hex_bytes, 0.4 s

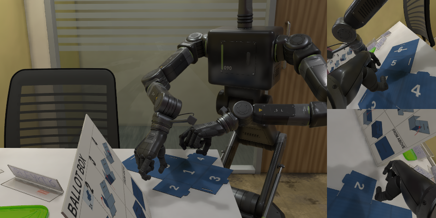R -29 445 818, 5 100 -1, -61 3 -79, 26, tips 16 18 110, 16 75 107, 6 44 74, -10 40 66, -21 39 59. L 91 425 950, -42 90 -9, 88 43 18, 22, tips 16 -22 106, 16 -74 111, 6 -44 73, -10 -40 65, -21 -39 58. Base. Camera 483, 0 27 96, 100 0 0

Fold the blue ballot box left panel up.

8597DF87E8D383377BB787FE7DF79C7E887281C8007FE81980080080D7FE8048187E679D8888727C173DB848057F88098088038028007FF80A80180180B7FD806803800800800
